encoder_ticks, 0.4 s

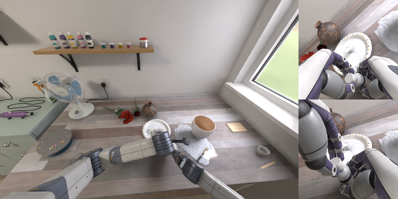R joints 6 39 -49 119 -5 -39 105, 442 -39 44, 20 76 -62, 97 -26 -1, 27, tips 15 25 124, 21 67 126, 4 67 125, -12 60 121, -28 62 109. L joints 39 10 -68 115 5 -110 74, 439 -34 106, 0 0 -100, -100 -9 0, 17, tips 14 -30 124, 24 -61 125, 7 -63 125, -10 -43 56, -22 -42 51. Torso joints 686. Base. Head 4 38. Camera 136 6 661, 79 6 -62, 8 -100 0
2111,2491,1488,3406,1992,1610,3246,27,15,25,124,21,67,126,4,67,125,-12,60,121,-28,62,109,2493,2157,1275,3352,2103,802,2884,17,14,-30,124,24,-61,125,7,-63,125,-10,-43,56,-22,-42,51,686,0,0,2048,2097,2480

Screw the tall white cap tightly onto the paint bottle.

2112,2491,1488,3405,1993,1610,3246,12,17,48,117,21,52,121,4,60,122,-12,58,120,-27,63,109,2490,2159,1273,3348,2100,809,2885,2,16,-45,119,23,-54,123,6,-56,123,-10,-44,56,-21,-41,51,686,0,0,2048,2097,2480
